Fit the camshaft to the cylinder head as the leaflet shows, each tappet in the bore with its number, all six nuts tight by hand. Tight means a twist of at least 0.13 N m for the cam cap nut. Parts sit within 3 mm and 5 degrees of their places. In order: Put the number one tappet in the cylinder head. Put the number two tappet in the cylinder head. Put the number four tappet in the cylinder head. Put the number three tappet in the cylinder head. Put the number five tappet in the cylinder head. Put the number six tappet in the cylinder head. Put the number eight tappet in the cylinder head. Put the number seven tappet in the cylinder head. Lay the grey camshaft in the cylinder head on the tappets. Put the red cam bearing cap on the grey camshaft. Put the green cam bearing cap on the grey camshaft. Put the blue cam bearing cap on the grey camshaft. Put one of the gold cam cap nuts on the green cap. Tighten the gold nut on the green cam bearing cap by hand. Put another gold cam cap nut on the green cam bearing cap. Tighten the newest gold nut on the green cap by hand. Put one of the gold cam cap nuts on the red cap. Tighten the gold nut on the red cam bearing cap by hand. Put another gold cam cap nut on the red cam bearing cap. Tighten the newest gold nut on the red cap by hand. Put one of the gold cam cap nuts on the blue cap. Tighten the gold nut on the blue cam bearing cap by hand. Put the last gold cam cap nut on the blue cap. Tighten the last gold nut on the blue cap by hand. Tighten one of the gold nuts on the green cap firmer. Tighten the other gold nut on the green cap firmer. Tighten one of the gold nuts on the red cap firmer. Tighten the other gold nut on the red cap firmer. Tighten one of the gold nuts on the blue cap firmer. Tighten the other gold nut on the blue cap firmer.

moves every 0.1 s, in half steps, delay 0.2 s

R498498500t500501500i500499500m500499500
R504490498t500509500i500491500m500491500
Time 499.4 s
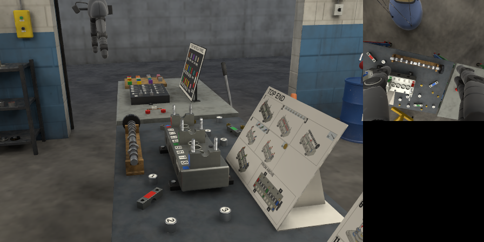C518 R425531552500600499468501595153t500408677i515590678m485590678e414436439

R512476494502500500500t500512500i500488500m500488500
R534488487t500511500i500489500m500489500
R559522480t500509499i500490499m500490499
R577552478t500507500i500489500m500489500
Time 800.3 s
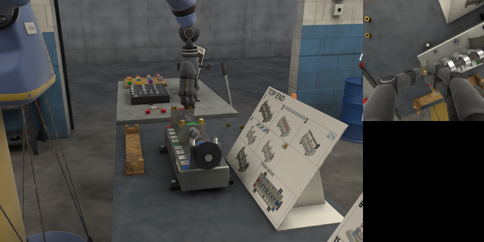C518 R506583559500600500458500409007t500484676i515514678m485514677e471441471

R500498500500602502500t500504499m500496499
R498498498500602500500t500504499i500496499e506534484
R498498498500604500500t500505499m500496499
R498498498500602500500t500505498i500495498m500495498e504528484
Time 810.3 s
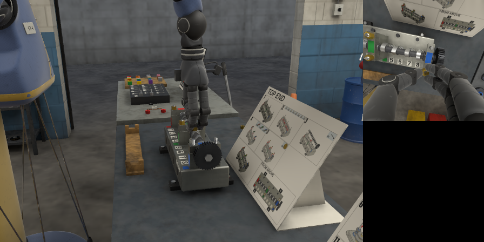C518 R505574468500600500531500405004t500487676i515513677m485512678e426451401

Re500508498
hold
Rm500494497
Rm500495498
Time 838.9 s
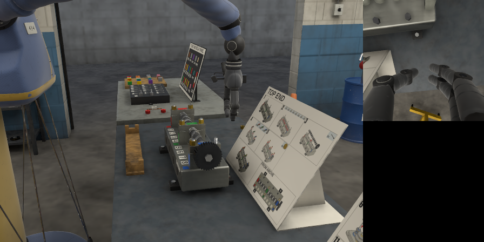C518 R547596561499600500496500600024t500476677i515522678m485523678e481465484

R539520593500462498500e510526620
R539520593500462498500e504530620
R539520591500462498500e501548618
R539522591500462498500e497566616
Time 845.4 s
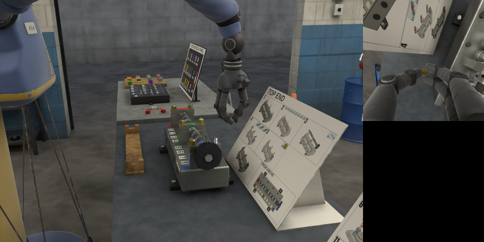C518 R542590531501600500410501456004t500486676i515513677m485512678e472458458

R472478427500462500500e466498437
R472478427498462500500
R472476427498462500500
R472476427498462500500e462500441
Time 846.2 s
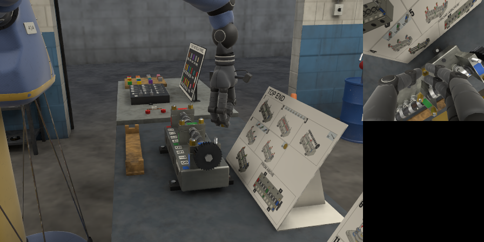C518 R531582499501600500448500414004t500486676i515513677m485512678e455455429

R472476429498464500500
R474478431500464500500
R474484437498468502500
R478490447498474502500e473498475
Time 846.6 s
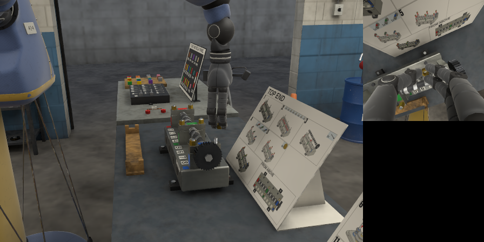C518 R525577483501600500474500403004t500486676i515513677m485512678e445453417

R487500466498482500500e484500484
R491508480500488500500
hold
R496500500
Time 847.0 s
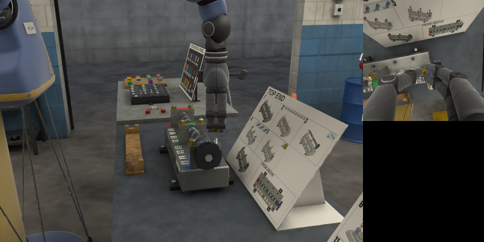C518 R521576471500600500493500400004t500486676i515513677m485512678e437453410

R498496502498500500500
hold
R498498502
R498502500
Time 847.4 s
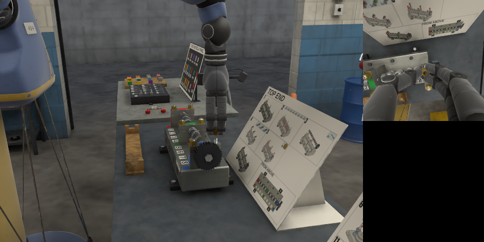C518 R521577470500600500496500400004t500486676i515513677m485512678e437453410

R500504498
R500506498
R500506500
R498506502
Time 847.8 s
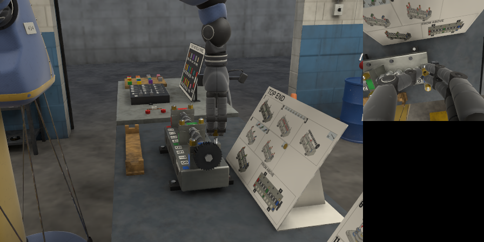C518 R521578469500600500496500400004t500486676i515513677m485512678e437453410

R498506502
R498508502
R498508502
R498508502
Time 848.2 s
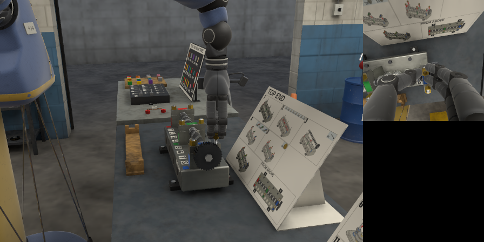C518 R521580469500600500496500400004t500486676i515513677m485512678e438454410

R498508502
R498508502
R498506500
hold
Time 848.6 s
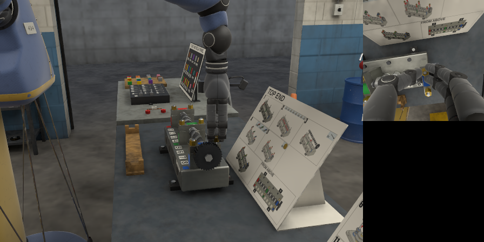C518 R521583469500600500496500400004t500486676i515512677m485512677e438456410

R498496502
hold
hold
hold
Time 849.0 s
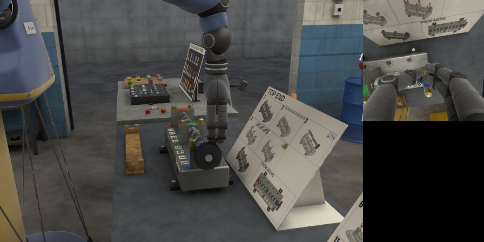C518 R521583470500600500496500400004t500486676i515512677m485512677e439456410

hold
R500496502500540500500
R500496500500582500500
R500496500500600500500e502524494
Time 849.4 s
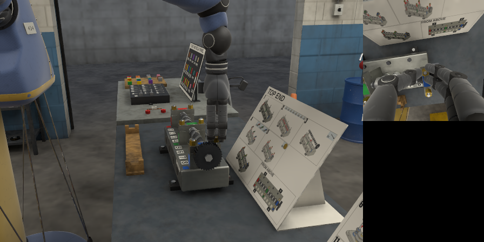C518 R521583470500600500493500400004t500486676i515512677m485512678e439456410

R500496500500600500500
R500496500500600500500e500518494
R500496498500600498500
R500496498500600498500
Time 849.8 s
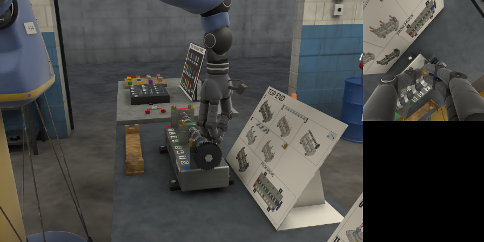C518 R522583469500600500429499429004t500486676i515512677m485512678e439460409

R498496498500600500500e500520494
R498496498502600500500
R498496498500598500500e500514496
R496494498500598500500
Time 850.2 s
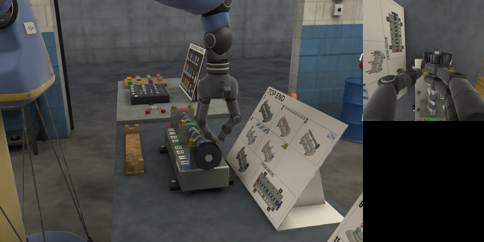C518 R522583469500600500400500495004t500486676i515512677m485512678e438464407

R496494498500600500500
R496496498500600500500e498516494
R496496498500600500500
R494494500500600500500t500506498i500496499m500495498
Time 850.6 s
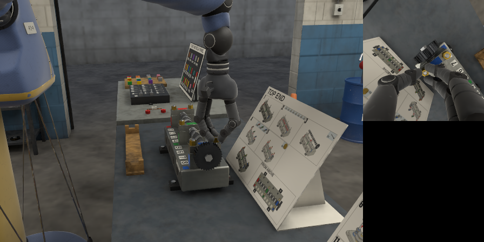C518 R522583468500600500422500563004t500486676i515512677m485512678e437467406

R494494500500600500500e498518494
R494496500502600500500
R494494500502600500500e498512496
R494494502500600500500
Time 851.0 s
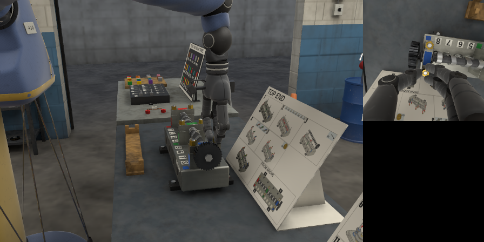C518 R522583468500600500484500599004t500486676i515513677m485512678e437470405

R494496504500600500500
R496496504500600500500e500512498
R496494504502600500500i500494498m500493497
R496494504500600500500
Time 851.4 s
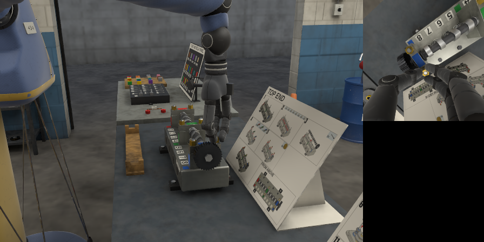C518 R521583468500600500555500584004t500487676i515513678m485512678e436473404

R496496504500600500500e502510500
R498496504500600500500
R498494504500600500500
R498494504500600500500m500495498e500512498
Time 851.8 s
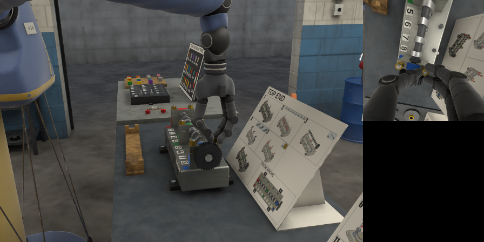C518 R520583468500600500597500525003t500486676i515512678m485512677e436474404

R500494504502592498500t500505498i500496498m500496499
R500492502500558498500t500502500i500499500m500499500e500498500
R500490500500522500500t500499500i500501500m500501500e502490502
R500490500500504500500t500498500i500503500m500503500e502492502
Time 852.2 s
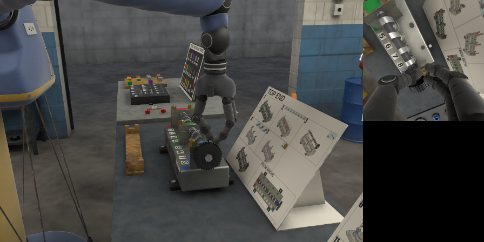C518 R520583469500600500591500459004t500486676i515512678m485511677e436477403

Rt500498499i500504500m500504500e500498500
Rt500497499i500505500m500505500
Rt500495499i500506500m500506500
Rt500497500
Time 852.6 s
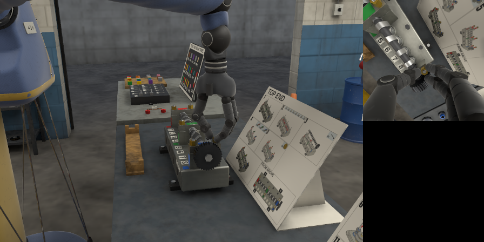C518 R521582469500600500589500455009t500483676i515515678m485514678e436475404

hold
R498496506
hold
hold
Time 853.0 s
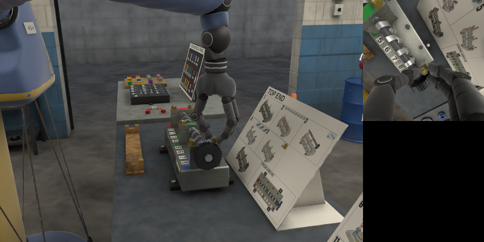C518 R521582469500600500589500455018t500479676i515519678m485519678e436474404

hold
R496496500500460500500
R496496500500420500500
R496496500500402498500e500492502
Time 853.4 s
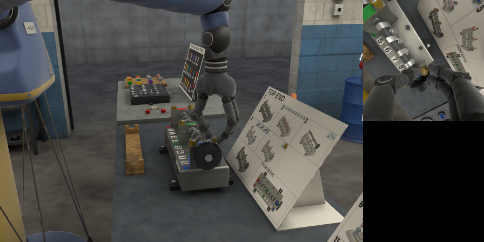C518 R521582469500600500591500458018t500479676i515520678m485519678e437474404

R498496500498400498500
R498496500498400500500
R498498500498402500500e502490504
R498498498500402500500
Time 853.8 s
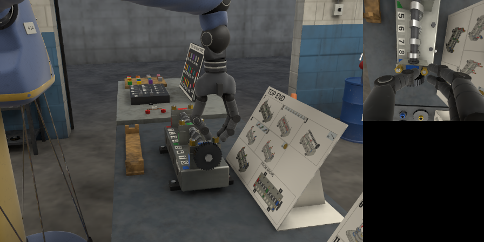C518 R521582469500600500596500527018t500479676i515520678m485519678e436473404

R500494500500402500500
R500496500498402500500e504492504
R500496500498402500500t500499501
R500498502498402500500t500498501e504488506
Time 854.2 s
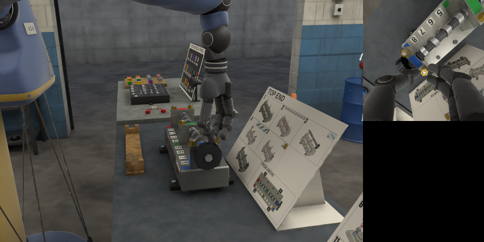C518 R521582468500600500554500584017t500480676i515520678m485519678e436471404

R500498502500400500500
R500496502500400500500e502490504
R500496502500402498500
R500496504500402498500e504484508
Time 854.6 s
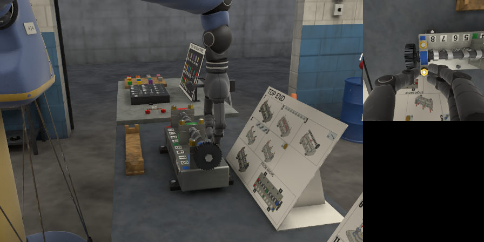C518 R521582468500600500484500599017t500480676i515520678m485519678e437468405

R498498504498402500500
R500496506498402500500
R500496504500402498500
R498496504500402498500t500501500e502490504
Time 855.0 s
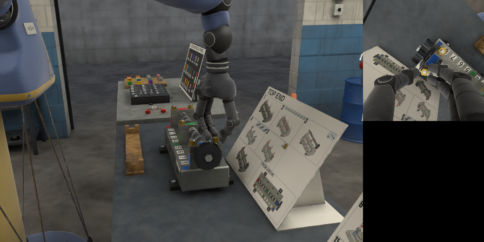C518 R522582468500600500423500564019t500479677i515520678m485519678e437464407

R496496504498402500500
R498496506498400500500e506482510
R498498504500400500500
R496496504500402498500e502488506
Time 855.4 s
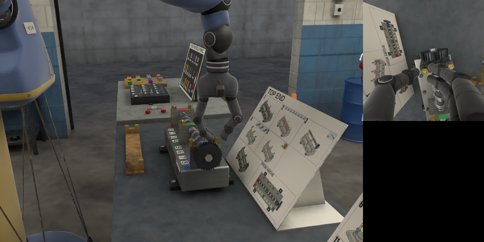C518 R522582469500600500400500497018t500479677i515520678m485519678e438461408

R494496504500402498500
R496496502500402500500i500500501e504484510
R496498502498402500500
R498496504498402498500t500502500
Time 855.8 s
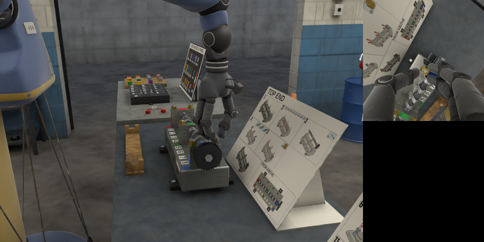C518 R522582470500600500428500431018t500479677i515520677m485519678e438458409

R496496504500430500500t500505500i500495500m500496501
R496500504500470500500t500505500i500494500
Rt500505500i500494500m500496500e504516498
R498498502500500500500t500501499i500498499m500499499
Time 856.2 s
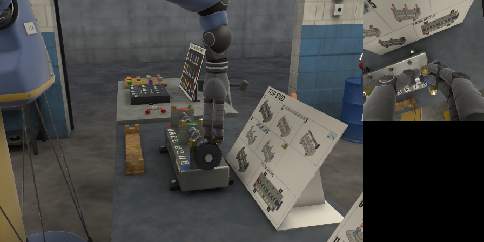C518 R522582470500600500477500403013t500482677i515518678m485518678e438455411

Rt500503498i500496498m500498498
Rt500505497i500495497m500496498
Rt500504498i500496498m500497499
R498496502500530500500
R500496502500570500500t500503499
